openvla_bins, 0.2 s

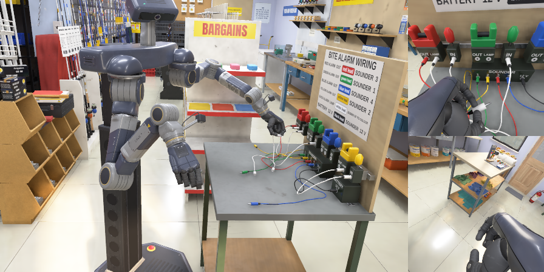R -25 151 1007, 20 89 41, 35 33 -88, 8, tips 17 30 106, 18 63 108, 7 44 74, -10 40 66, -21 39 60. L 364 6 1647, 7 98 -19, -88 -3 -47, 1, tips 18 -35 106, 19 -56 108, 7 -46 62, -10 -44 55, -22 -42 51. Base. Camera 661, 5 -94 -33

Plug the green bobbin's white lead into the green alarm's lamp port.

128 128 128 128 128 128 22 128 128 128 128 128 128 128 128 128 128 128 128 128 128 128 135 125 125 129 101 120 0 128 128 128 128 128 128 128 128 128 128 128 128 128 128 128 128 128 128
